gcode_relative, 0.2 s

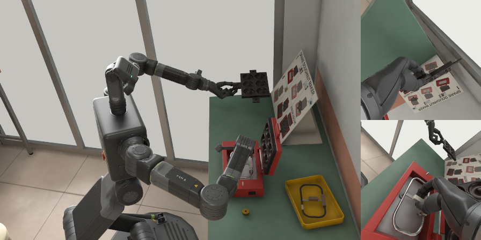R 473 -167 70, 2 2 -100, 38 92 2, 9, tips 15 34 124, 24 57 125, 6 58 125, -10 43 56, -22 42 51. L 655 297 126, 90 -35 24, -22 9 97, 4, tips 16 -41 124, 24 -59 125, 6 -60 125, -10 -43 56, -22 -42 50. Base. Camera -36 -1360 1372, 17 76 -62, 94 -31 -12

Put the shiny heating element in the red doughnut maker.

T1 G91 G1 X-0.1 Y0.8 Z-5.9 A0.5 B-0.1 C0.0 S0.0
T2 G91 G1 X0.0 Y0.0 Z0.0 A0.0 B0.0 C0.0 S0.0
